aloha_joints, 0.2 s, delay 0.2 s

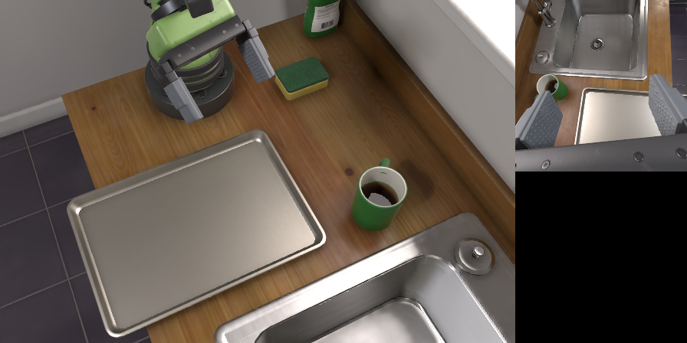R joints 67 -3 119 52 35 91, 199 -264 363, 67 -44 -60, -53 -85 2, 94. Camera 369 -639 856, -17 49 -85, 94 33 0
[1.165, -0.058, 2.079, 0.906, 0.619, 1.582, 1.00]

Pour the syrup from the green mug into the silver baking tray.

[1.153, -0.032, 2.087, 0.963, 0.621, 1.503, 1.00]
